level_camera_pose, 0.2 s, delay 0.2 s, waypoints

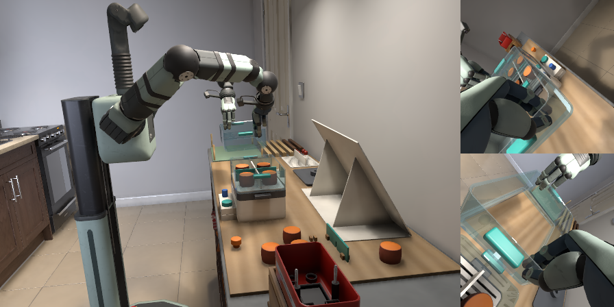R 85 218 1181, -1 100 1, -10 -1 99, 0, tips 13 34 104, 20 44 106, 5 45 105, -8 36 47. L -25 217 1378, 0 100 1, -10 -1 100, 0, tips 13 -34 104, 21 -45 106, 5 -45 105, -8 -36 47. Base. Camera 462, -1 23 97, 100 6 0
R521554545499600501490499599000t500500500i500500500m500500500r500500500 L494554594500600501490499600000t500500500i500500500m500500500r500500500 B500500500

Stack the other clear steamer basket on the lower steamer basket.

R526552523500600501491499600000t502516493i498491496m499494496r500499501 L499552572500600499490501599000t502486494i496511495m500509495r500501501 B500499500
